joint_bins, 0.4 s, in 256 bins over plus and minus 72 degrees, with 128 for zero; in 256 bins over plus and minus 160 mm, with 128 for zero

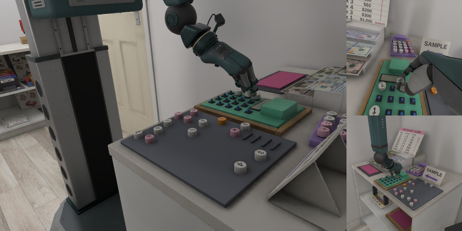R joints -15 58 119 -43 43, 556 172 838, 16 47 -87, 95 -31 1, 6, tips 15 32 124, 15 60 125, 7 45 63. Torso joints 731. Camera 880 -347 1041, -70 59 -40, 67 74 -7

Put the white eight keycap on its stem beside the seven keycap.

126 130 128 126 129 0 128 128 128 128 128 128 128 128 128 128
